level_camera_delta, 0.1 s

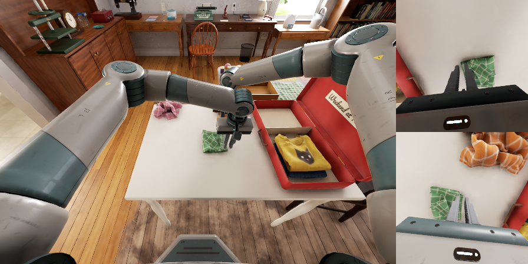R 129 546 506, 0 99 -10, 100 0 0, 16. L 135 545 406, 0 99 10, -100 0 0, 16. Base. Head 0 48. Camera 586, 0 75 67, 100 0 0

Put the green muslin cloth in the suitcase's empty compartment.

R501494500500500500500 L501494499 B500500500
